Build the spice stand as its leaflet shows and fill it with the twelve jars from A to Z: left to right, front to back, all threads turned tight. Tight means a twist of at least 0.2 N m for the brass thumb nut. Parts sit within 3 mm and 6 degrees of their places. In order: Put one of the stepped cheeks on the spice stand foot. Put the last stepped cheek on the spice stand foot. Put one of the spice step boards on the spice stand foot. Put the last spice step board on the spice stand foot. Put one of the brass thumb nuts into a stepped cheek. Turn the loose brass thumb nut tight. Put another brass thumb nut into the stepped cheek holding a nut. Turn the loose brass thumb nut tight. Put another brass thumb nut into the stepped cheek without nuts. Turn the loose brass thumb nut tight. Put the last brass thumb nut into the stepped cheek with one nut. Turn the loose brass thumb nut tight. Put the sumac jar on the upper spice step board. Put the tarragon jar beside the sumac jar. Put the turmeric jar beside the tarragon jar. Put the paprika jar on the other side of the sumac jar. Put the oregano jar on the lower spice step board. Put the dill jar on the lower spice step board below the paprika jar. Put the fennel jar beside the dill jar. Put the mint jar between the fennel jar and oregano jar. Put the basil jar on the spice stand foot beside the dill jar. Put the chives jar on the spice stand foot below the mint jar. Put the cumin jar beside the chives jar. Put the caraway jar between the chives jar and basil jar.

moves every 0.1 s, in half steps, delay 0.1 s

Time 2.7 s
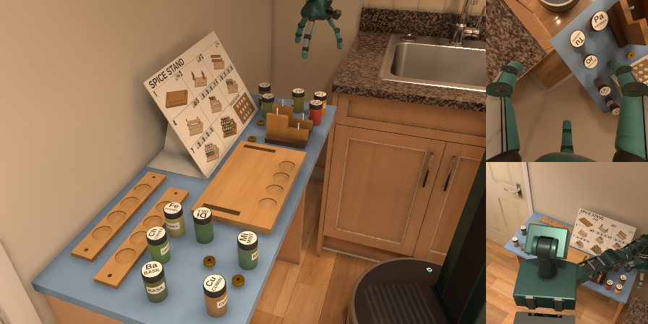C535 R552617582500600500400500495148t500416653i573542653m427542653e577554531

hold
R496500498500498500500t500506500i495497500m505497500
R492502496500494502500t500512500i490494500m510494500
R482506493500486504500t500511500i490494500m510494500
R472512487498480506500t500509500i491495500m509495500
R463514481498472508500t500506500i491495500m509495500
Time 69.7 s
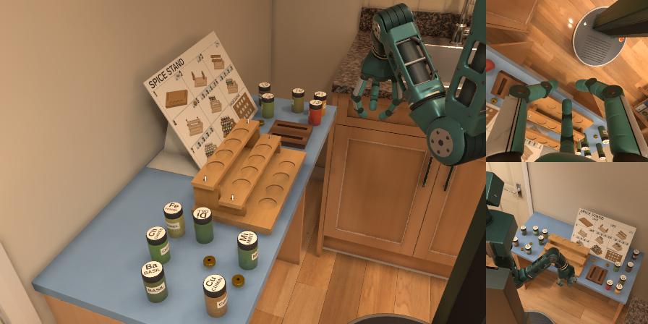C535 R575622477499600500479500402033t500475653i522513652m479512652e592599409

R492500499
hold
hold
hold
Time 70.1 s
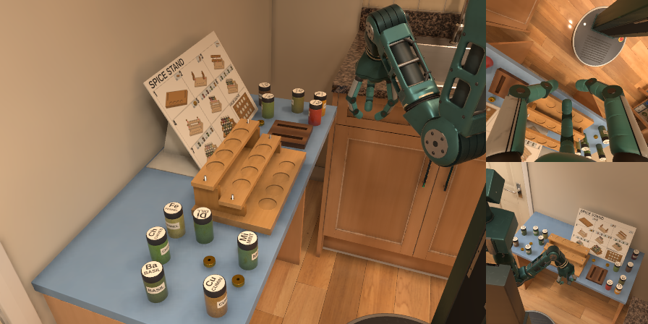C535 R573622477500600500480500402033t500475653i522513652m479512652e592599409

hold
hold
R489502491500498500500 B500500500
R484504481500494500500
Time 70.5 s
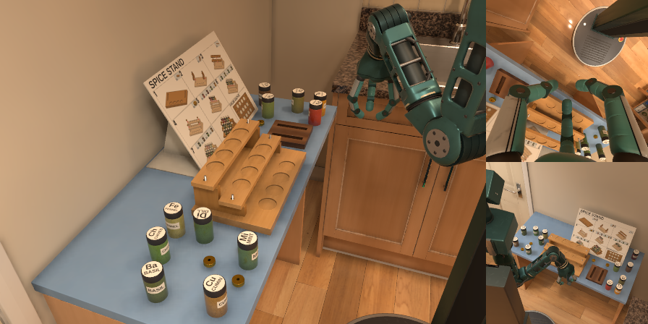C535 R573622477500600500480500402033t500475653i522513652m479512652e592599409

R473508464500486500500
R459512447500480500500
R441518429500474500500
R430520418500470500500
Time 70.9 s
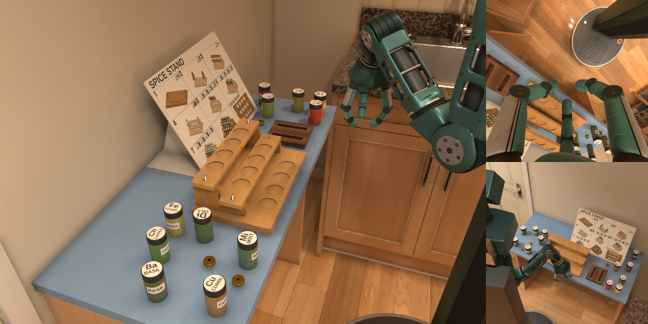C535 R564624467501600500493500400033t500475653i522513652m479512652e596599402

R424522412500468500500
R424522412498466502500
R426522412498466502500
R426522412498466502500
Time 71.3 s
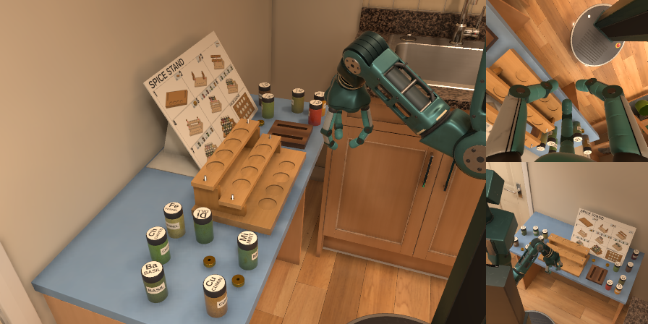C535 R548629449501600501516501401033t500475653i522513652m479512652e602599401

R426522412498468500500
R424522412498468500500
R424522410496468502500
R424522410496466502500
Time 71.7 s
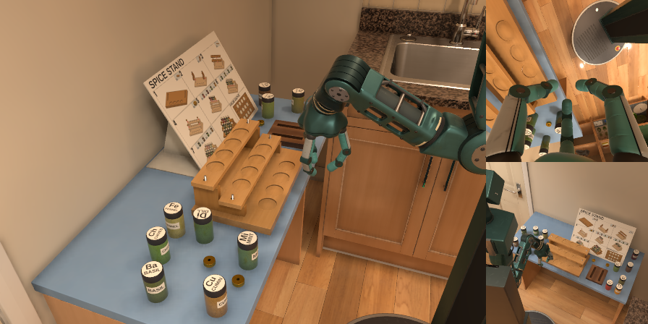C535 R533633431501600501539501408033t500475653i522513652m479512652e600599405

R424522410498466500500
R424520412498466500500
R422520413498468502500
R424520412498468502500
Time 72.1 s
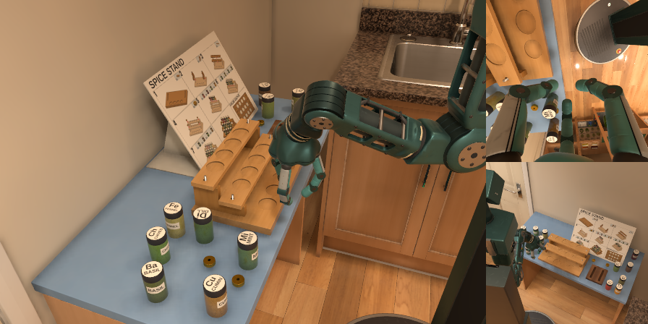C535 R517637414501600501559500419033t500475653i522513652m479512652e590599406

R424522410498466500500
R426522412498466500500
R430520418498470500500
R437518427498474502500
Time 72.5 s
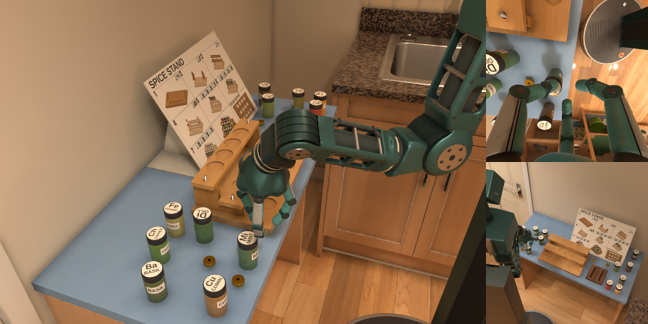C535 R502642396501600501576500435033t500475653i522513652m479512652e577598401

R447518440498478502500
R460518455498482500500
R475516472498488500500
R487514485
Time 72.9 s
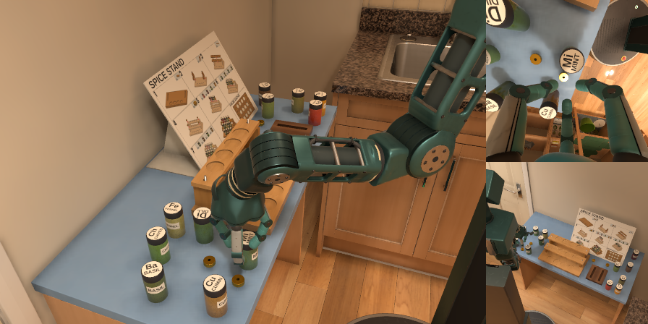C535 R493646387501600501584499446033t500475653i522513652m479512652e570596398

R495508494498498502500
R498502498
R500500500
hold
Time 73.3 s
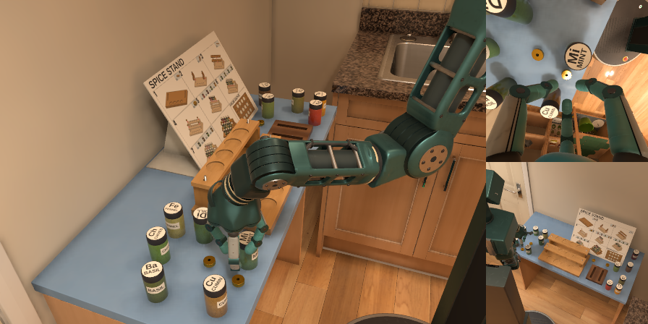C535 R493647386500600500584500446033t500475653i522513652m479512652e569596398

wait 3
R498512500
R498526502
R498546502
R498562502
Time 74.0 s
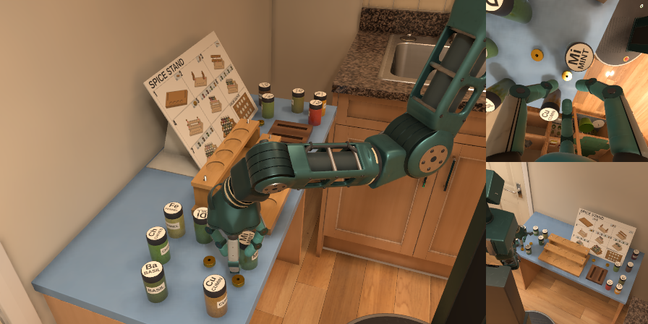C535 R492649386500600500584500446033t500475653i522513652m479512652e569596398

R498568500
R498562500
R500546500
R502528500
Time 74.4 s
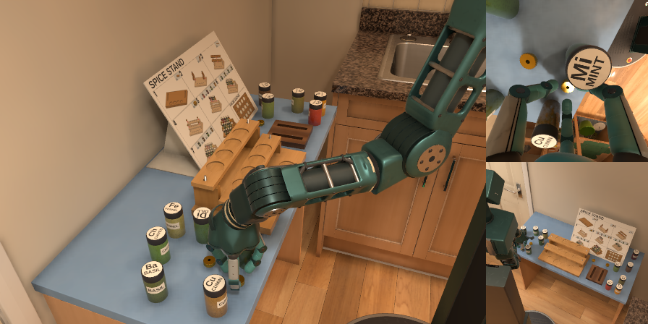C535 R492662386501600500584499446033t500475653i522513652m479512652e568595397

R500512500
hold
hold
Rt500499500
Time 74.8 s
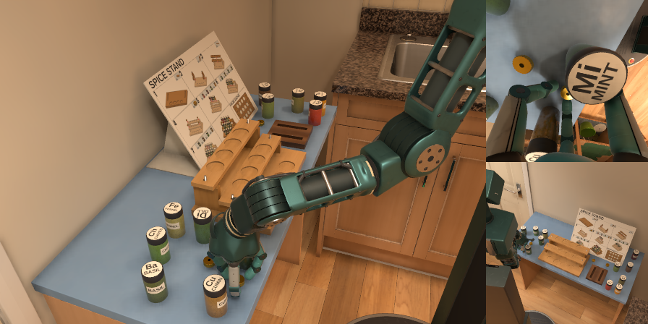C535 R492666386500600500584500446033t500475652i522513652m479512652e568595397

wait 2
Rt500504500i496498500m504498500
hold
Rt500505500
Rt500505500i496498500m504498500
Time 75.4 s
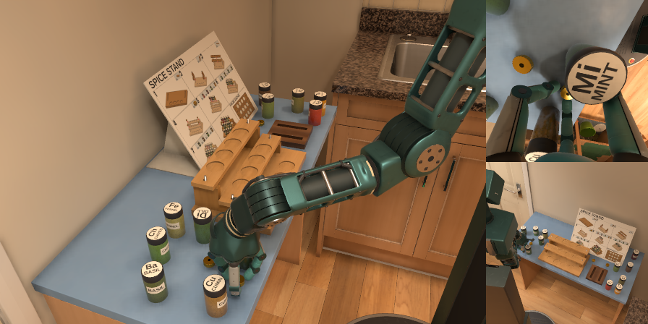C535 R492666386500600500584500446027t500478652i519511652m481511652e568595397

Ri496498500m504498500
R500500500t500505500i496498500
R500492500t500501500i499499500m501499500
R500478500t500503498i495497497m505497497
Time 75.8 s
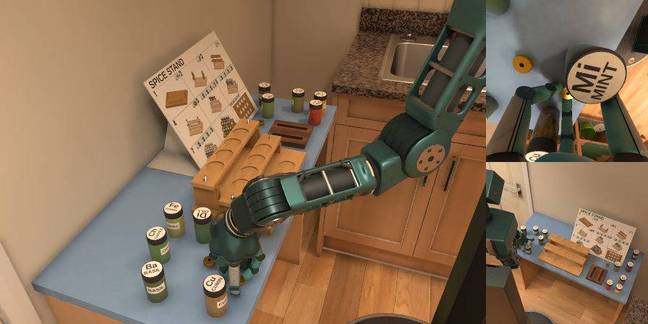C535 R492665386500600500584500446022t500482653i518510653m483510653e568595397

R500452500t500506497i490494495m510495495
R500432502t500508496i488493494m512493494
R499420510500504500500m511494495
R498422524500508500500
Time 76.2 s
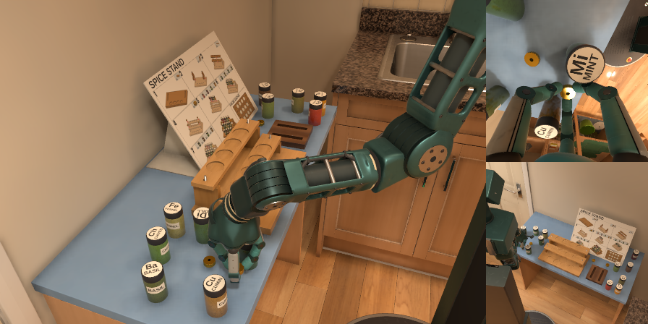C535 R492653387500600500584500446020t500483652i517510652m484509652e570596398

R494434551502518500500
R493450575502526498500
R490466595500532498500
R489478605500536500500
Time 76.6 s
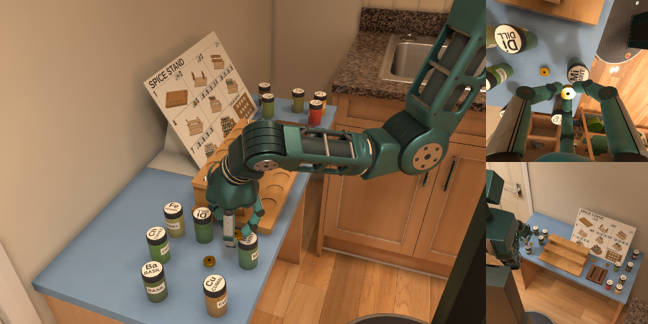C535 R491642400500600500574500433020t500483652i517510652m484509652e568595401

R489484607500538500500
R491484603502536500500
R492486593502532500500
R493490579502528500500
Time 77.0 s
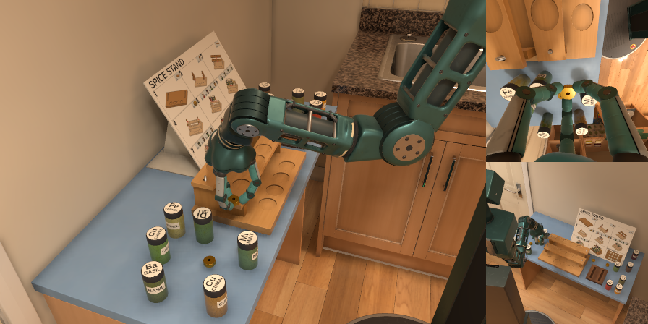C535 R490639422500600500555500416020t500483652i517510652m484509652e564594406

R494494565502524500500
R496500551502518500500
R497504532500512500500
R500508518500506500500
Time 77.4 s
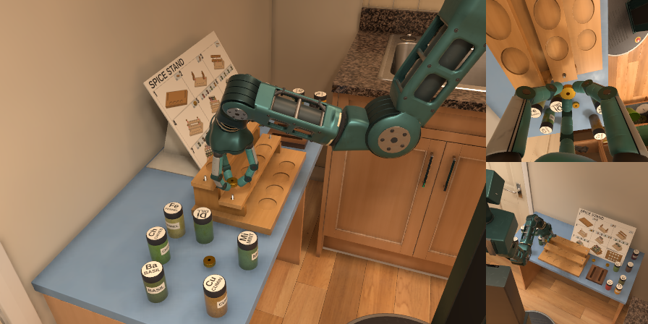C535 R489639433500600500542500409020t500483652i517510652m484509652e561593409

R499506506
hold
hold
hold
hold
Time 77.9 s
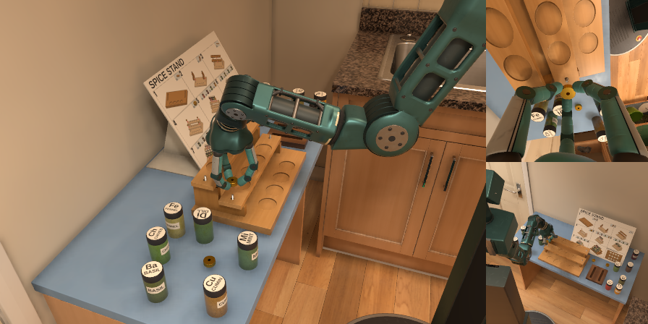C535 R489639433500600500542500409020t500483652i517510652m484509652e561593410

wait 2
R500512502
R498526502
R498534502
R498532502
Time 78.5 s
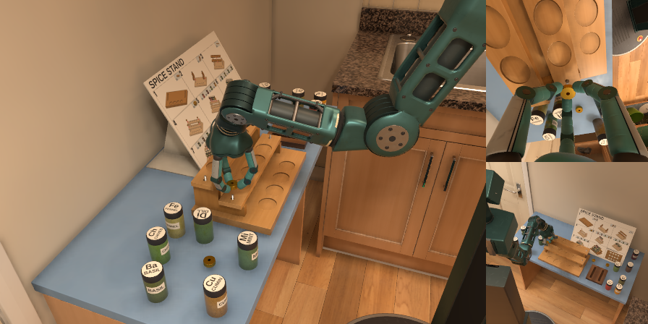C535 R488644434500600500542500409020t500483652i517510652m484509652e561593410

R500524502
R500518500
R500514500
R500512500500502500500
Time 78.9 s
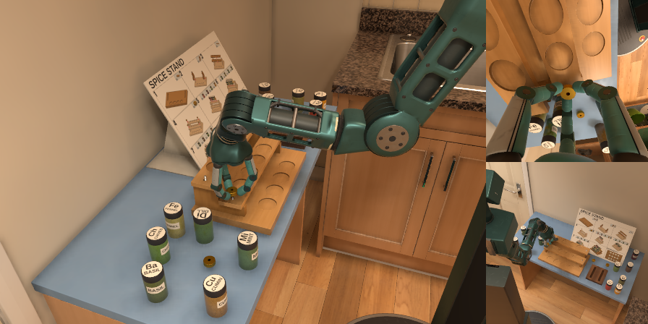C535 R488648434500600500542500409020t500483652i517510652m484509652e561593410

R500506500500516500500
R498502500500528500500
R498500500502536500500
R500500500502536500500
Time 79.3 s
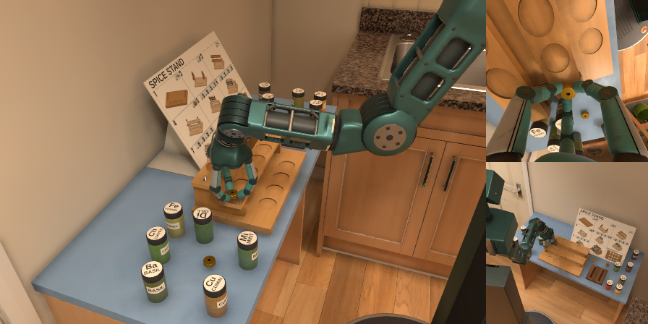C535 R488649434500600500530500405020t500483652i517510652m484509652e560592410

R500500502500536500500
R498500502500536500500
R500500502500538500500
R500500500500536500500
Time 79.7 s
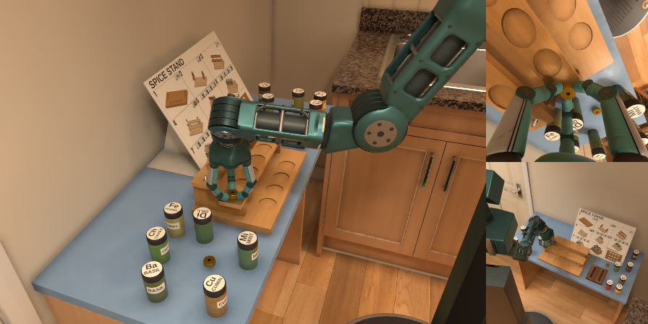C535 R489649434500600500504500400020t500483652i517510652m484509652e555590410

R500500500500522500500
hold
hold
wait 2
Rt500503499i494496497m505498498
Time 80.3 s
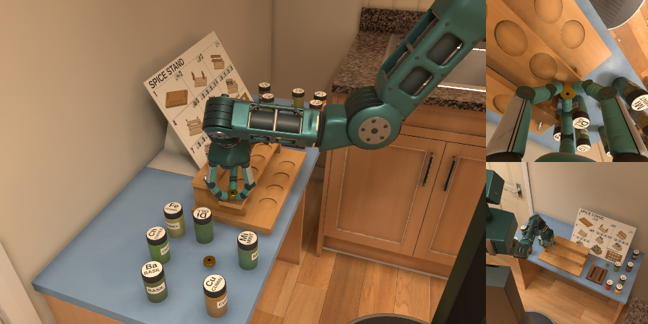C535 R489649434500600500491500400022t500482652i518510653m483510653e553589410

Rt500499500i499500500m501500500
Ri501500500m499500500
R498500500500498500500t500499500i501501500m499501500
R500492500500492500500t500498500i502501500m498501500
R502482498500486500500t500497500i502501500m498501500
R502478498500474500500m498501500
R500482498500468500500t500498500m498501500
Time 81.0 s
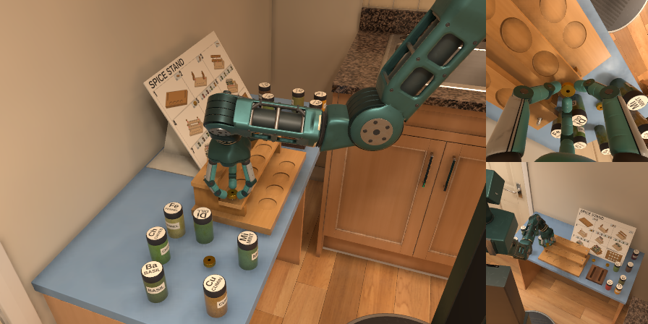C535 R488646434500600500501500400027t500479652i520511653m481511652e554590410

R500490500500478500500t500498500
R500496500
R500500500500498500500
Rt500499500
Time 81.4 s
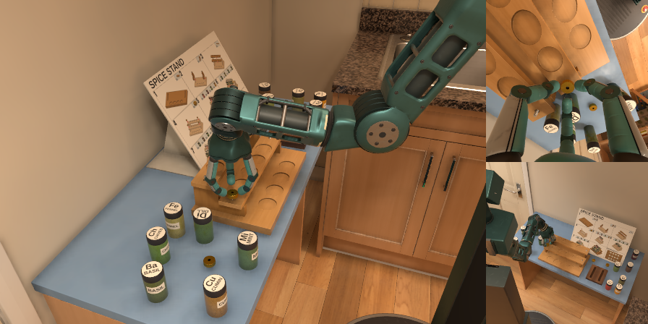C535 R489645434500600500511500401029t500477652i520512653m480512653e556591410

hold
Rt500503501i497499500m503499500
Rt500503501
Rt500503501
Rt500503501i497499501m503499501
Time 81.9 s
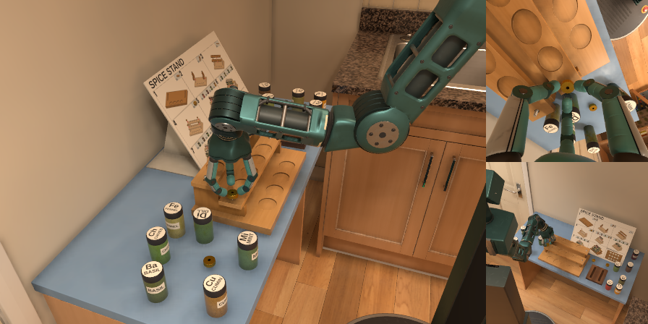C535 R489645434500600500512500401025t500479653i518511653m482510653e556591410

Rt500503500i497499500m503499500
Rt500504500
Rt500505499i497498500m503499500
Rt500505499m503499500
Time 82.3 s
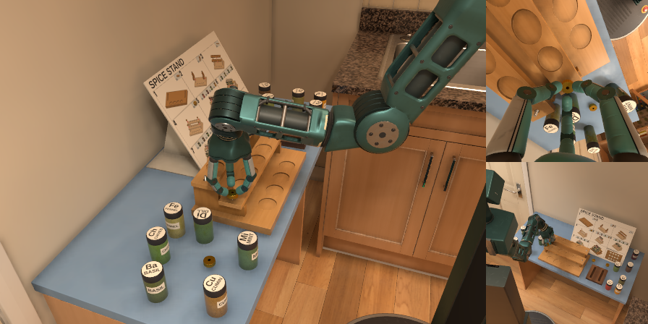C535 R488645434500600500512500401020t500482653i516509653m484509653e556591410

Rt500504499i497498500
Ri496498499m503498500
Rm503498500
hold
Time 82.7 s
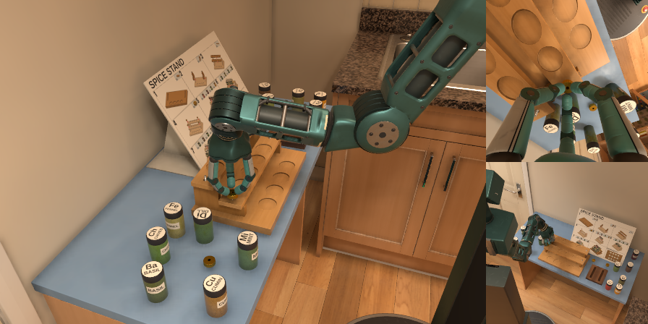C535 R488645434500600500512500401012t500487652i513507653m487508653e556591410

hold
R500500500500486500500
R500500500500468500500
R502502500500438500500
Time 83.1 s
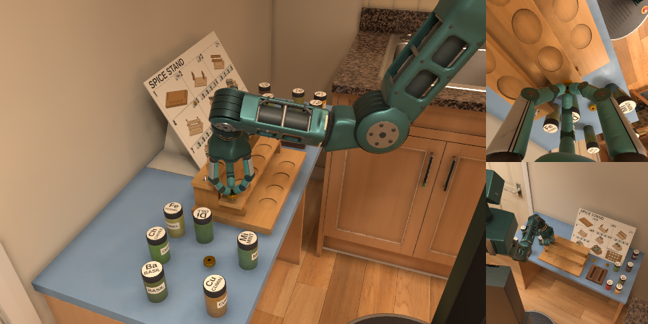C535 R488645434500600500518500402008t500488652i511506653m489506653e558592410

R502500498500410500500
R502500500500394500500
R500500502500400500500
R500510502500436500500
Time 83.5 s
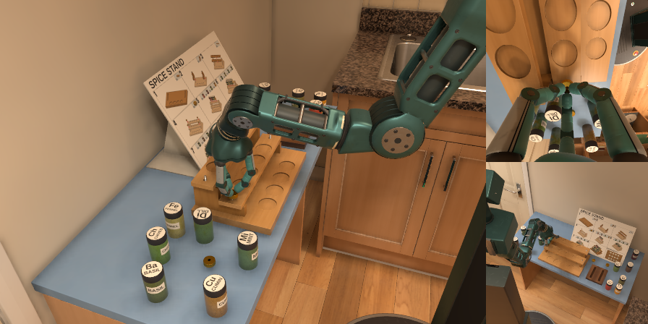C535 R489645433501600500572500431008t500488652i511506653m489506653e566595411

R500518502500482502500
R502516500500542500500
R502516500500588498500
R500516500500614498500
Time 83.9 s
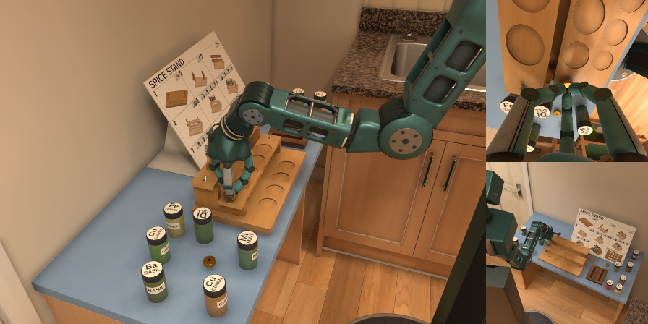C535 R489645433500600500572500431007t500488652i510506652m490506652e565594410

R498514502500620498500
R500514502502622498500m498501501
R500512502502614498500i501500501
R500504502502576498500i502500501
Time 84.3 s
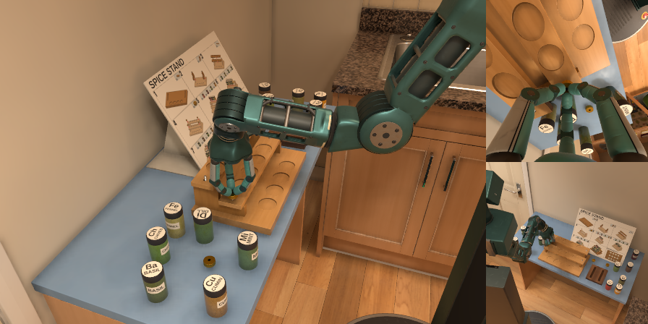C535 R489646433500600499498499400006t500488652i510506651m490506652e552589410

R500496502502524498500
R500494500502462498500
R500494500502414500500
R504496500500388500500
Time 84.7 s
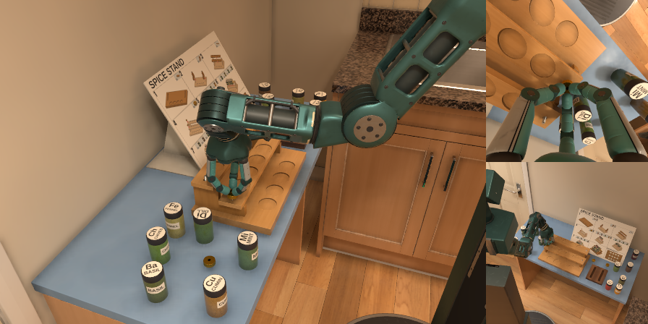C535 R488645433500600500488500401008t500488652i511506652m489506652e552589410

R504498500500382500500
R502500502500382500500
R498502502500390502500
R498510502500430502500
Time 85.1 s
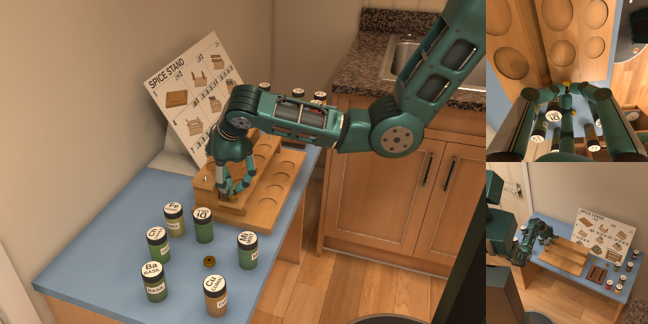C535 R489645433501600500571499430009t500488652i511506652m489506653e566595411

R500518502500480502500
R502516500500542500500
R502516500500588498500
R500514500500614498500
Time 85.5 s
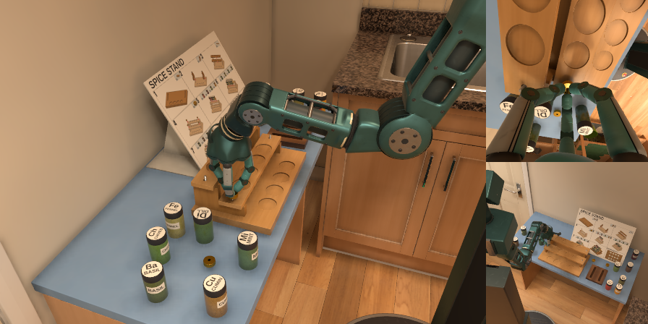C535 R489646433500600500572501431008t500488652i511506652m489506652e564594410

R500514500500622498500i502501501
R500514500502622500500m498501501
R500512500502614500500
R500502500502574498500
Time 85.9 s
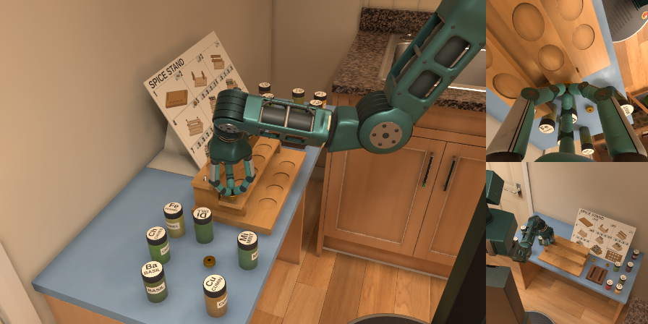C535 R489646433499600500498500400007t500488652i511506651m490506651e552589410

R500494502502524496500
R500494500500462498500
R502496500500414500500
R504498500500388500500
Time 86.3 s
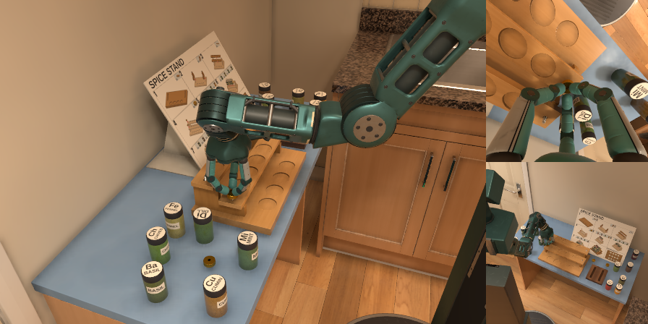C535 R488645433500600499496499400010t500488652i512507652m488507652e555590410

R504496502500382500500
R502498502500382500500
R498502502500392502500
R496510502500430502500
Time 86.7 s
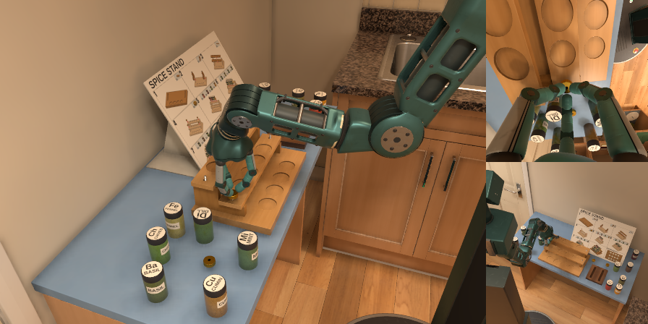C535 R489645433501600500571499430010t500488652i512507652m488507652e566595411

R500518502500478502500
R504516500500540500500
R504516498500590498500
R502514500500616498500
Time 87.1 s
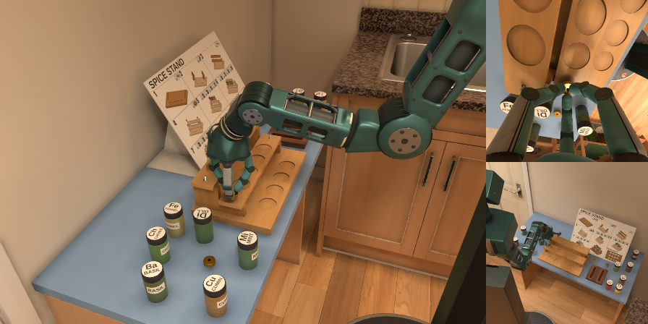C535 R489646433500600500572500431009t500488652i511506651m489507651e565594410

R500514500500620498500i503502501m498501501
R500514500502620498500
R500510500502614498500i503501502
R500502500502576498500t500500501i503501502m497501502
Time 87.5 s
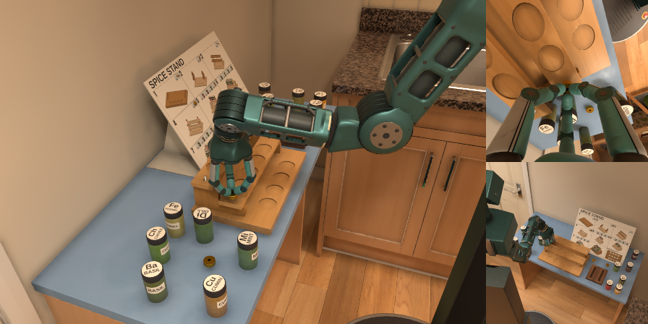C535 R489646433499600500499500400008t500488652i511506651m489506651e552589410

R500494500502526498500
R500494500502462498500
R500496500500412500500
R504498500500388500500
